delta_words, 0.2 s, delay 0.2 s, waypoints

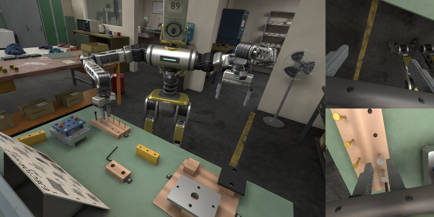R -265 496 790, 0 100 -1, -53 -1 -85, 25. L 332 298 689, 0 100 0, -88 0 48, 110. Base. Camera 590, 4 47 88, 100 -9 0

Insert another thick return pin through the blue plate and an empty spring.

R left 1 down 18 L tipaway 0 B500500500
